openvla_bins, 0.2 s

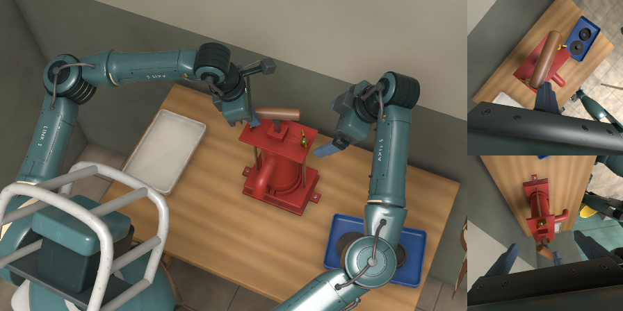R 192 -56 1384, -46 27 85, -35 82 -45, 110. L 43 -74 1438, 39 46 80, 4 86 -52, 0. Base. Camera 1532, -9 -50 -86

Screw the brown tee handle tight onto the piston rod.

128 128 128 128 128 128 255 129 127 128 128 128 128 0 128 128 128
